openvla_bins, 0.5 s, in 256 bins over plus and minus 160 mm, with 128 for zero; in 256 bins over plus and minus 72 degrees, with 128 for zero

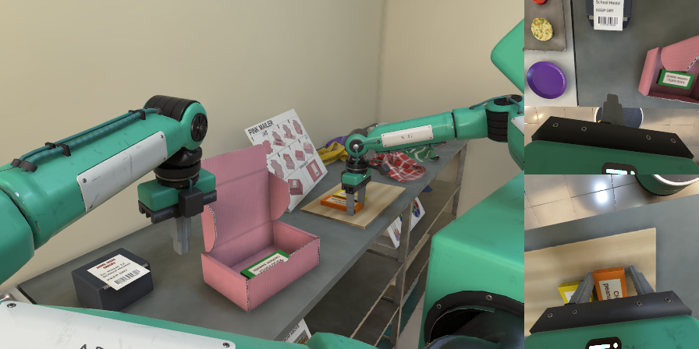R 293 102 1125, 5 94 33, -62 29 -73, 66. L -133 116 593, -5 91 42, 72 -26 64, 0. Base. Camera 501, -4 -94 -33

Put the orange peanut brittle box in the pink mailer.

100 122 149 128 128 128 120 128 128 128 128 128 128 1 128 128 128
